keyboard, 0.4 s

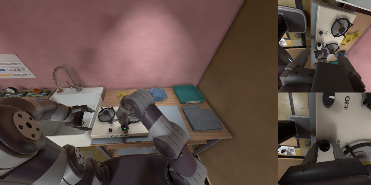R -108 716 331, 0 100 1, -30 -1 95, 48. L -286 491 280, 30 90 31, -8 -30 95, 94. Base. Camera 823, 0 69 72, 100 0 0

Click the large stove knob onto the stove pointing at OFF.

R> d4 r61 s3 z7
